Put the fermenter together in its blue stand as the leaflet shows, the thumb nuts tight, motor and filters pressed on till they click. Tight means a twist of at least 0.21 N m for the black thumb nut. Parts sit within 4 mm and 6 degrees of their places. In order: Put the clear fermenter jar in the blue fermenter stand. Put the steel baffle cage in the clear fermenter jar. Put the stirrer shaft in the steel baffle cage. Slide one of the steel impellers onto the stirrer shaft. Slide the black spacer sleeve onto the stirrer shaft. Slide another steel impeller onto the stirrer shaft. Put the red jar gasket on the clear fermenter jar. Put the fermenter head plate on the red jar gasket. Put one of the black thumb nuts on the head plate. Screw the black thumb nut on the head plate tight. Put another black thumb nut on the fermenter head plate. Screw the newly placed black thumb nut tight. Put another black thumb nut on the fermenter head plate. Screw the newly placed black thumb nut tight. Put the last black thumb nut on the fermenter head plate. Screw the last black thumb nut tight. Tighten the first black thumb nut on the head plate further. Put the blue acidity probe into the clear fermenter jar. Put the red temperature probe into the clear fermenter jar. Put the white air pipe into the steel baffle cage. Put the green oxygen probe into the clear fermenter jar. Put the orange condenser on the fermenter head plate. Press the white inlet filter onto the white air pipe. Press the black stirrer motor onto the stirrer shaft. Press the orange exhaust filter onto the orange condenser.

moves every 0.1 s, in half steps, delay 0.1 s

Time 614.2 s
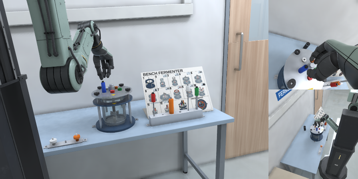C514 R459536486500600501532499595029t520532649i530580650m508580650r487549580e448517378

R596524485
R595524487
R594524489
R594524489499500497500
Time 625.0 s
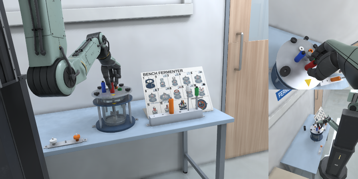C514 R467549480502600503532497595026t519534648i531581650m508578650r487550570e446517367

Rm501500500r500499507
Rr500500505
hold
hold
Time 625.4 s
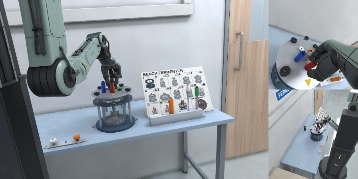C514 R467549480502600503532497595029t519532648i531580650m508580650r487549579e446517367

R500490500
R500472500
R504452500
R513436501
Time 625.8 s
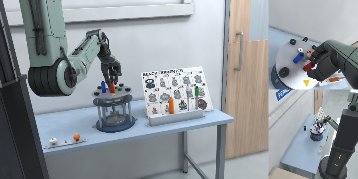C514 R467545480502600503532496595029t519532648i531580650m509580650r487549579e446517368

R536444502
R570476506
R593502507
R600512506497500501500
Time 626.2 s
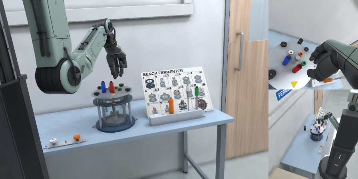C514 R478536481502600503532496595029t519532648i531580650m509580650r487549579e447517375

R600512506
R600510506
R600510506
R598510505
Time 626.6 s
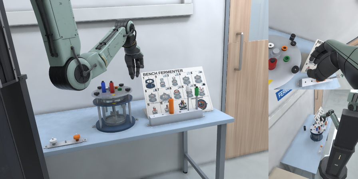C514 R501539483501600502531498595029t519532648i531580650m509580650r487549579e452517384

R598510505498500499500
R598510505
R600510506
R598510505
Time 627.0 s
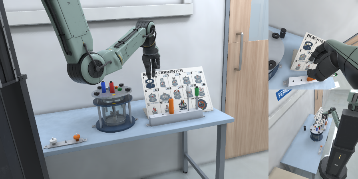C514 R523541484500600501531499595029t519532648i531580650m509580650r487549579e462515393

R598508505
R598508505498502499500
R597510507
R597510507
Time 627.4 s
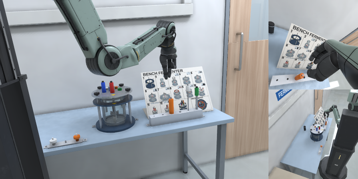C514 R545543486500600500531500595029t519532648i531580650m509580650r487549579e475511401

R596510506
R589508505
R576506504
R555504504500500500500
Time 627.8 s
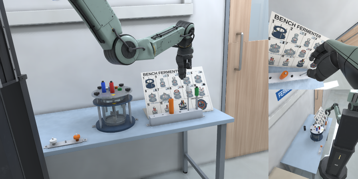C514 R566545487500600500532500595029t519532648i531580650m509580650r487549579e490503408

R533504503
R512502502
hold
hold
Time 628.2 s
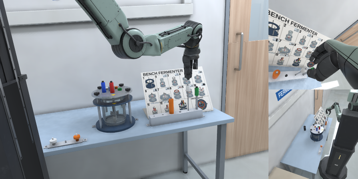C514 R572546488499600500531500595029t519532648i531580650m509580650r487549579e497499410

hold
hold
R500522500
R500542500
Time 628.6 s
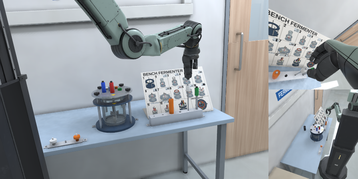C514 R572547488500600500532500595029t519532648i531580650m509580650r487549579e496499410

R498554499
R498554499
R498548499
R500536500
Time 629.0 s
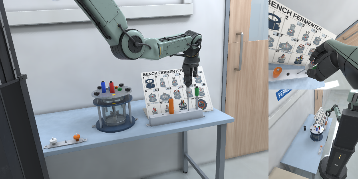C514 R572558488499600500531500595029t519532648i531580650m509580650r487549579e496500410

R501518498
R501504498
hold
hold
Rt500502500i500497500m500497500
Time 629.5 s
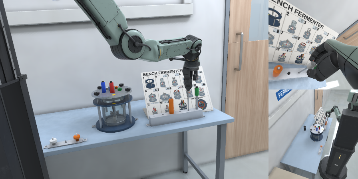C514 R572562488500600500532500595029t519532648i531580650m509580650r487549579e496500410

Rt500504500i500496500m500495500
Ri500495500
Rt500503500i500495500m500495500
Rt500503500i500495500m500495500
Rt500503500i500495500m500495500
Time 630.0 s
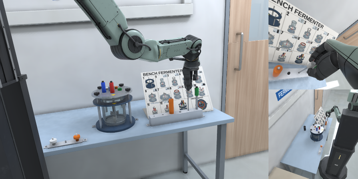C514 R572562488500600500532500595020t519536648i531575650m509575650r487549579e496500410

Rt500500501i500497500m500495500
Rt500498500i499500500m500495500
Rt500501500i499499500m500499500
Rt501510498i499495499m499498499r500500499
